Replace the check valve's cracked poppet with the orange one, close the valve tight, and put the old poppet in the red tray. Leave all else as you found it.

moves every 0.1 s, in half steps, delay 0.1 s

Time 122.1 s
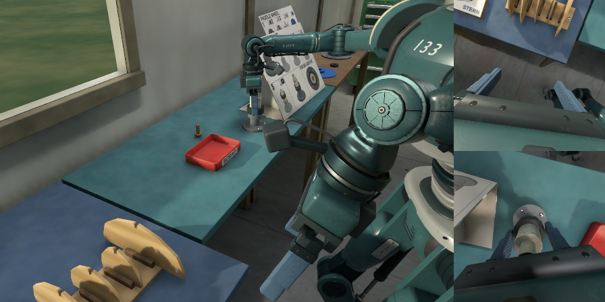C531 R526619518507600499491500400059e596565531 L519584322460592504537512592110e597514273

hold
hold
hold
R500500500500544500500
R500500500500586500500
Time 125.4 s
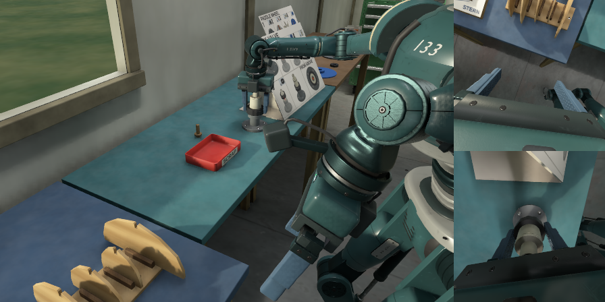C531 R526619519502600507594500465059e598569530 L519583322460592504537512592110e597514273

R498500499500530500500
R500500500500522500500
R499500502500518500500
hold
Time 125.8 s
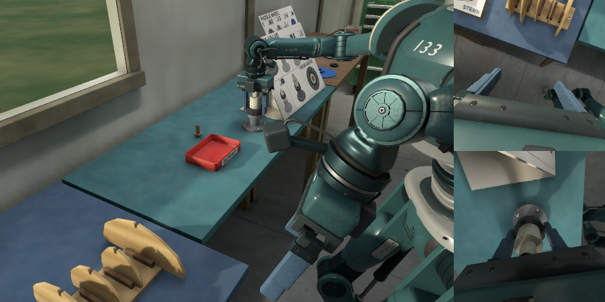C531 R525619518503600506587501450058e597569530 L519584322460592504537512592110e597514273

hold
R499500502500506500514
hold
R500500500
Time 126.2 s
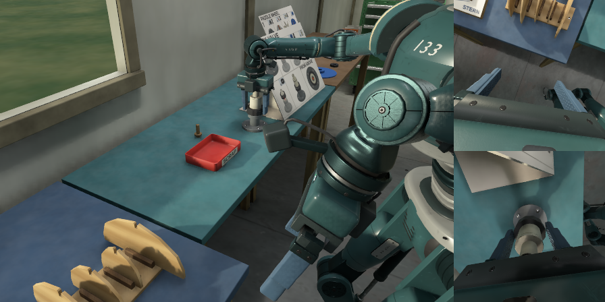C531 R525619519503600506586501448069e597569530 L519584322460592504537512592110e597514273

hold
R501498498
R501486498
R500470500
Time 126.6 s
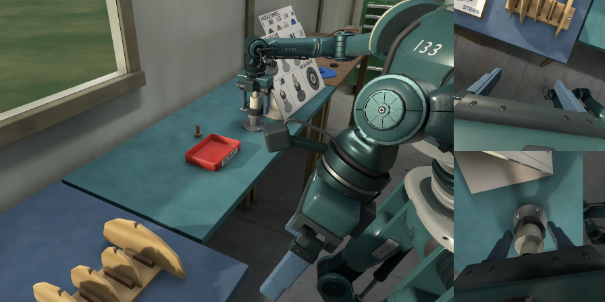C531 R525619518503600506585500447072e597569530 L519584322460592504537512592110e597514273

R497442501500498500500
R492420497500492500500
R476410492501476506500
R460416485503458511500e466476498
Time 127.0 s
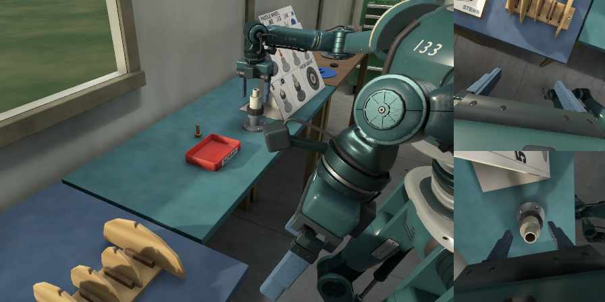C531 R523604518501600506589502454072e594566530 L519583322460592504537512592110e597514273

R443440479506440513500e461480495
R435468476508430514476
R429494475511426516500
R429506475514426516500
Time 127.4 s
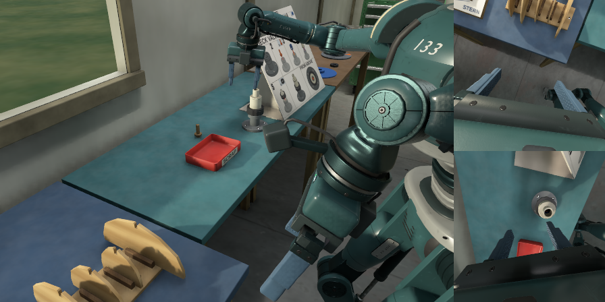C531 R513595514489599509599511492063e588564529 L519584322460592504537512592110e597514273

R429516475518426516500
R429522475521428515500
R430530476524428515500
R431536474527428514500
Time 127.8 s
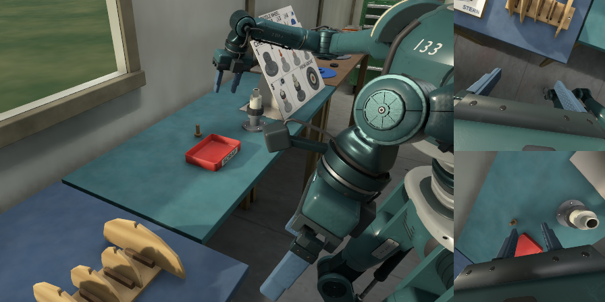C531 R496599508471595513584519551048e580567525 L519584322460592504537512592110e597514273

R431542474529430513500
R431546474529432513500
R433552475532436513500
R441554477533442511500
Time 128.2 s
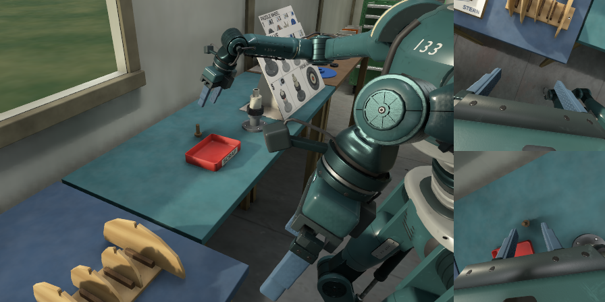C531 R482609503456589515549509587048e575571522 L519584322460592504537512592110e597514273

R460548485524460508500
R481536493511480505500
R494522499
R498512499
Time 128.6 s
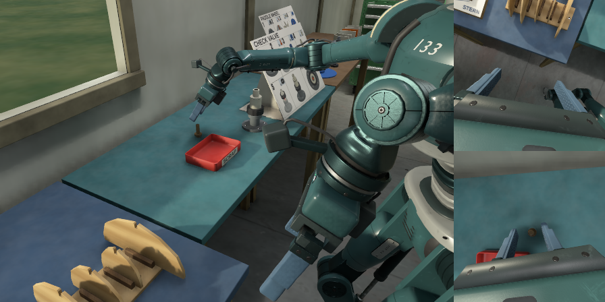C531 R476616501450585516531500595048e573574519 L519584322460592504537512592110e597514273

hold
R500502500500500500500
hold
hold
R500510500
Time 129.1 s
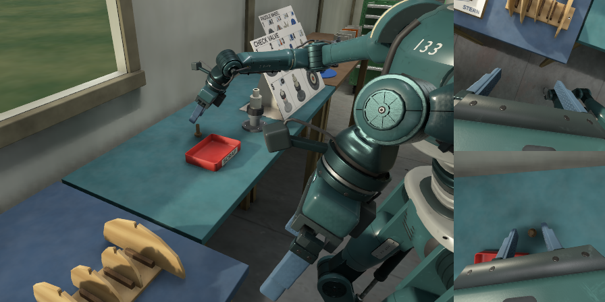C531 R476617501450585516531500595048e573575519 L519584322460592504537512592110e597514273

R502522501
R503538499
R503544499
R503540499
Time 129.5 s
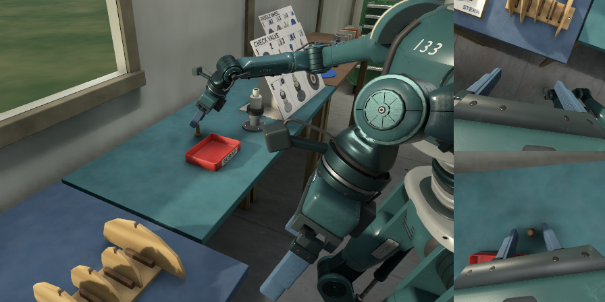C531 R476624501450585516531500595048e574577519 L519584322460592504537512592110e597514273

R500526500
R500512500
hold
hold
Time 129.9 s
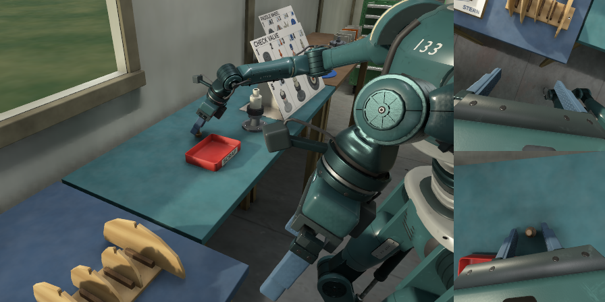C531 R476627501450585516531500595048e574578518 L519584322460592504537512592110e597514273

R500500500500500500460
R500500500500500500460
R500500500500500500460
R500500500500500500465
hold
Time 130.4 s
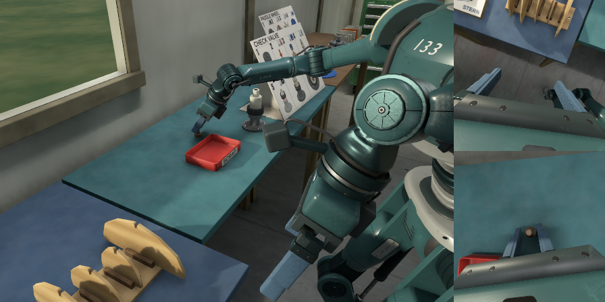C531 R476627501450585516531500595026e574578518 L519584322460592504537512592110e597514273

hold
hold
hold
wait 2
R500484500
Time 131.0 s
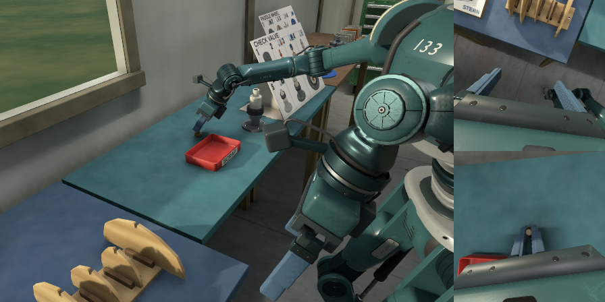C531 R476627501450585516531500595010e574578518 L519584322460592504537512592110e597514273

R503468495500498500500
R512448472500494500500
R525440445500490500500
R536448419500486500500
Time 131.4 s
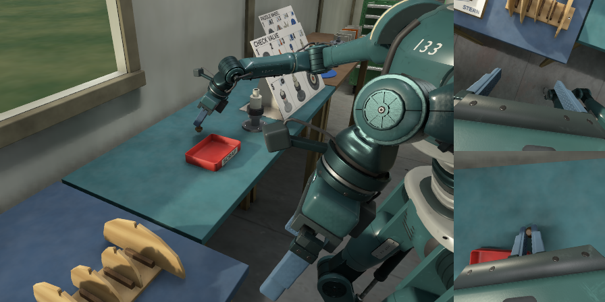C531 R478619497449585515528500596010e574576519 L519584322460592504537512592110e597514273

R542464406500482500500
R543484400500480500500
R542498406498480499500
R533508428499486497500
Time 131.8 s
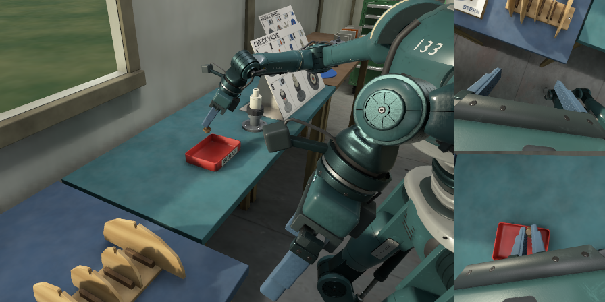C531 R487613475448585508514500599010e574577519 L519584322460592504537512592110e597514273

R520510456498492499500e495502497
R508508479500496500500e497500498
hold
hold
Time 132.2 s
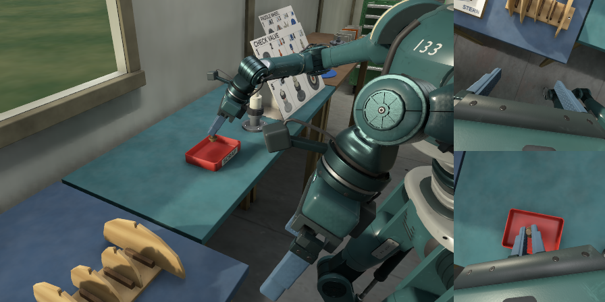C531 R490615469448585506510500599010e573577518 L519583322460592504537512592110e597514273

hold
R500514500
R500530500
R502544501
R502548501
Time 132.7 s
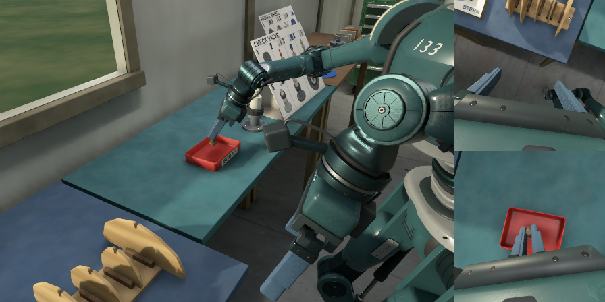C531 R490618470448585506511500599010e573578518 L519584322460592504537512592110e597514273

R501542498
R501530498
R500516500
hold
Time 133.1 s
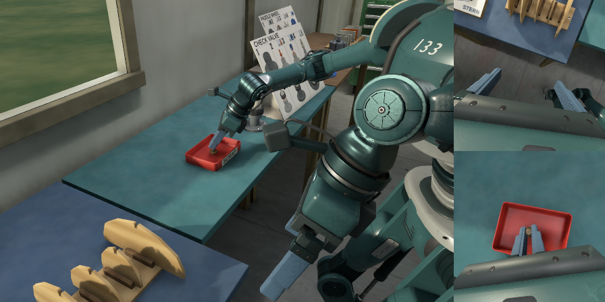C531 R490626469448585506510500599010e575581517 L519584322460592504537512592110e597514273

hold
R500502500500500500516
hold
hold
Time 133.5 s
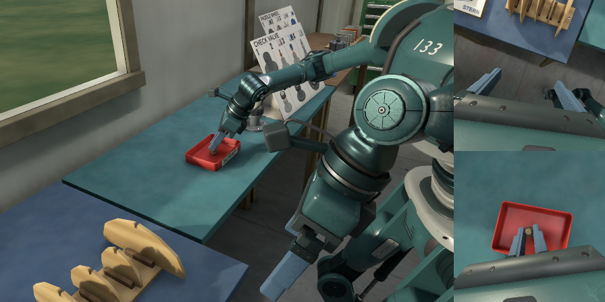C531 R490627469447585506510500599021e575582517 L519584322460592504537512592110e597514273

hold
R503494499
R506484499
R514466500
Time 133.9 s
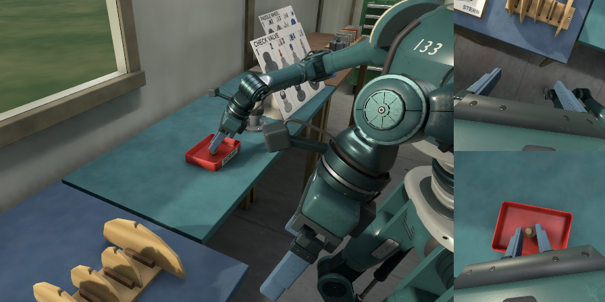C531 R491625469447585506510500599026e575581517 L519584322460592504537512592110e597514273

R527448498
R540432497500500500540
R550422496498500499540
R550422496501500498540
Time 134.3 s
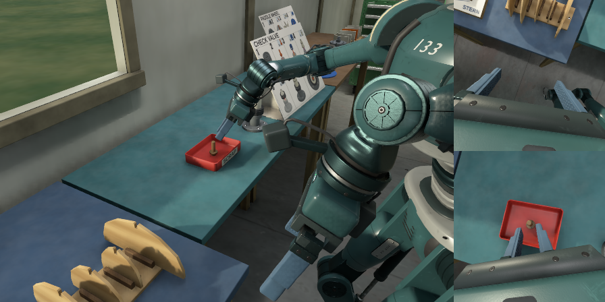C531 R497614469447585506510500599032e577578520 L519584322460592504537512592110e597514273

R548428495501500498533
R538442495
R527460498
R516478501
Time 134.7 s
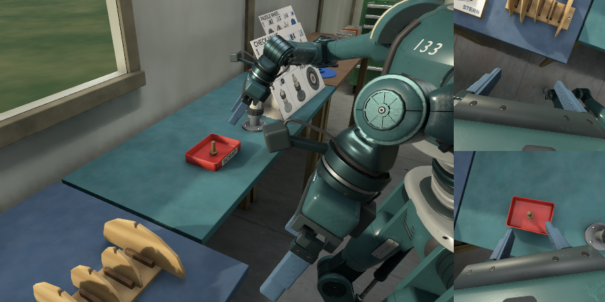C531 R506601468448585506510500599068e579572523 L519584322460592504537512592110e597514273

hold
hold
hold
hold
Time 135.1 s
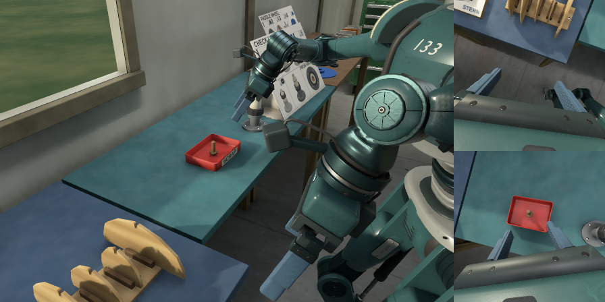C531 R508599468448585506510500599070e579571524 L519584322460592504537512592110e597514273

hold
hold
hold
hold
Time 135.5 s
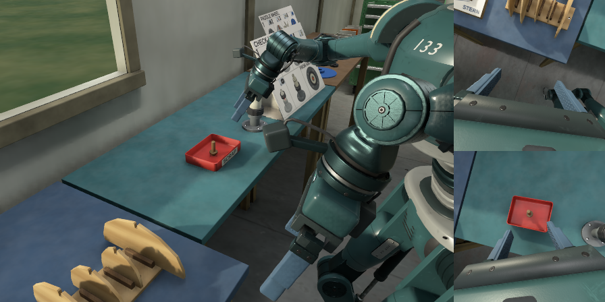C531 R508599468448585506510500599070e579571524 L519584322460592504537512592110e597514273

hold
hold
hold
hold
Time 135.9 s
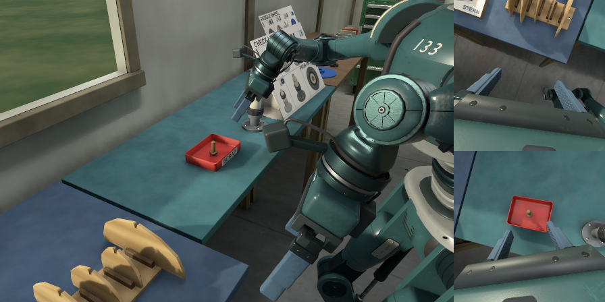C531 R508599468448585506510500599070e579571524 L519584322460592504537512592110e597514273

done
